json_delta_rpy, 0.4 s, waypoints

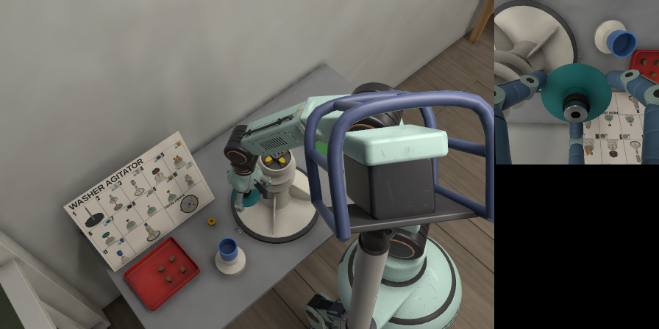R 361 164 296, 1 1 -100, 52 86 2, 73, tips 0 -45 146, 38 22 146, -38 22 146. Base. Camera -125 540 1463, 41 -33 -85, -69 -73 -5

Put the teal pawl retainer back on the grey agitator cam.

{"arm": {"position": {"x": 19.1, "y": -92.2, "z": 87.2}, "rotation": {"roll": -0.5, "pitch": 0.2, "yaw": 0.0}, "grip": 0.41, "thumb": {"thumb_x": 0.0, "thumb_y": 8.1, "thumb_z": -1.1}, "index": {"index_x": -11.0, "index_y": -6.1, "index_z": -1.7}, "middle": {"middle_x": 10.9, "middle_y": -6.1, "middle_z": -1.8}}}
